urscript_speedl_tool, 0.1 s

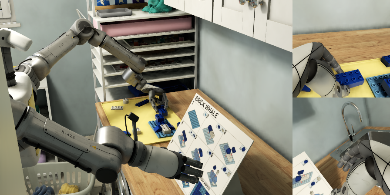R 90 552 903, 53 57 63, 76 0 -65, 49, tips 13 18 134, 25 83 135, 7 84 136, -11 84 131. L 46 760 1780, 19 82 -54, -94 0 -34, 14, tips 15 -30 134, 16 -72 135, 7 -47 72, -11 -44 64. Base. Camera 796, -1 36 93, 100 4 0

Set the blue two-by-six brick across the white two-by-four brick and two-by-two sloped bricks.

speedl(in_tool([0.000, 0.000, 0.000, 0.00, 0.00, 0.00]), a=5) # right
rq_move(134) # right
set_thumb([0.000, 0.000, 0.000]) # right
set_index([0.000, 0.000, 0.000]) # right
set_middle([0.000, 0.000, 0.000]) # right
set_ring([0.000, 0.000, 0.000]) # right
speedl(in_tool([0.147, 0.027, -0.068, -0.05, 0.01, 0.06]), a=5) # left
rq_move(255) # left
set_thumb([0.000, 0.000, 0.000]) # left
set_index([0.000, 0.000, 0.000]) # left
set_middle([0.000, 0.000, -0.017]) # left
set_ring([0.000, 0.000, 0.000]) # left
set_base([0.000, 0.000, 0.00])
